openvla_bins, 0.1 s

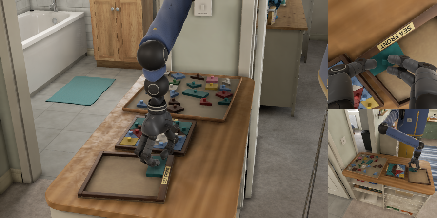R -18 168 1423, 2 91 41, -71 30 -64, 24, tips 0 -25 159, 15 22 160, -15 22 160. Base. Camera 777, -2 -91 -42

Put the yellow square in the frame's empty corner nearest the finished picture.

130 121 133 128 128 128 38 128 128 128 128 128 128 128 128 128 128 128 128
